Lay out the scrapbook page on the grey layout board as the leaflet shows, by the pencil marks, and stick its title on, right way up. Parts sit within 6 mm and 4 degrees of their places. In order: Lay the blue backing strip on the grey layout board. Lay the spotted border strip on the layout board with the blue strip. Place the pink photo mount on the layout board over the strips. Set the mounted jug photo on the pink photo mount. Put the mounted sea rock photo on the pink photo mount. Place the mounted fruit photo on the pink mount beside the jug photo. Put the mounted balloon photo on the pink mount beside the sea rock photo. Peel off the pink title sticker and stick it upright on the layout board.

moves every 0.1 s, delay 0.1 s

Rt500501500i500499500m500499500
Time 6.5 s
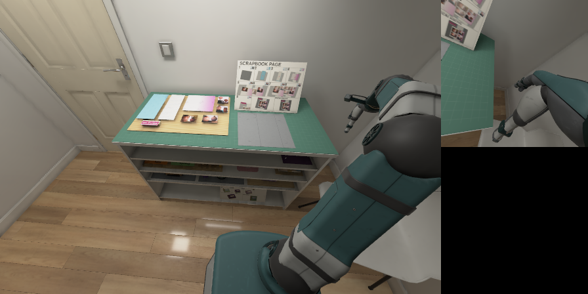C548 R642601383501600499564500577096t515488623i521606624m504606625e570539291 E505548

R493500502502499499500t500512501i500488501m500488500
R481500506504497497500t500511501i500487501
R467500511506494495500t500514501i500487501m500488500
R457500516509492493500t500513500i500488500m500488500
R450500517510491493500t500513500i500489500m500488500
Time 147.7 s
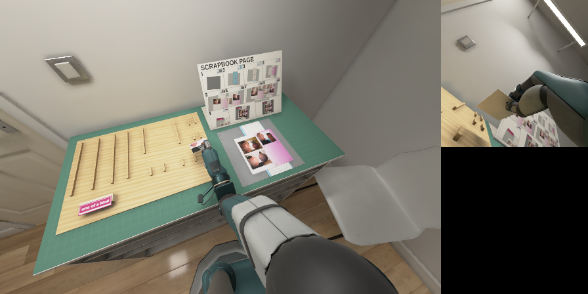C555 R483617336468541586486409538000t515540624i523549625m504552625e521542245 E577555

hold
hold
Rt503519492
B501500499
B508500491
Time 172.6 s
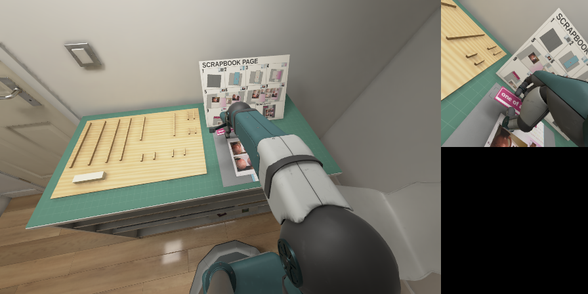C555 R505626366500600502482498598018t516524607i517569607m506545566e528547255 E577555

R497510512
R496514514
R497515512
R497516510
R498517510
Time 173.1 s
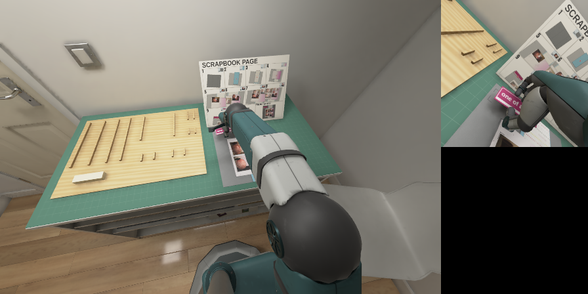C555 R503632372500600502482498598018t516524607i517569607m506545566e527552260 E577555

R498518507
R499518504
R499515501
R500512500
R500510500
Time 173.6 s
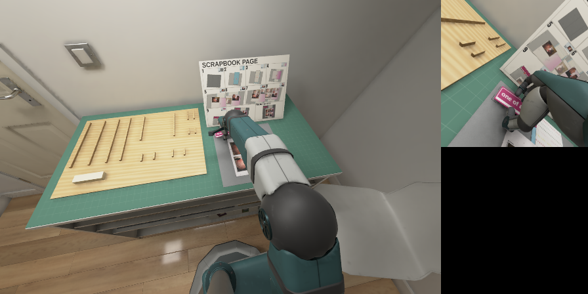C555 R502642375500600502482498598018t516524607i517569607m506545566e526558265 E577555

R500508500
R500505500
hold
hold
Rt501504499
R501503500t501503499m500500499
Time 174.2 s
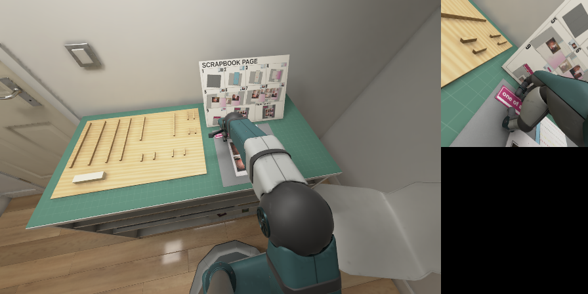C555 R502643375500600502482498598018t516524607i517569607m506545566e526558266 E577555

Ri500498499m500499500
Rt501502500i500498500m500499501
Rt501501500m500499502
R500503500i500499500m500500503
Rm500499500
Rm500500501
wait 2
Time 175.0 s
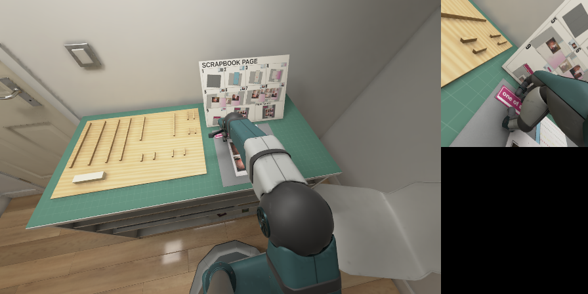C555 R502643375500600502482498598017t516524606i517569607m506543569e526558266 E577555

hold
Rm500500501
hold
hold
Rm500500501
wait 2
Rm499503511
hold
Rm499502510
Rm500500507
Rm500499506
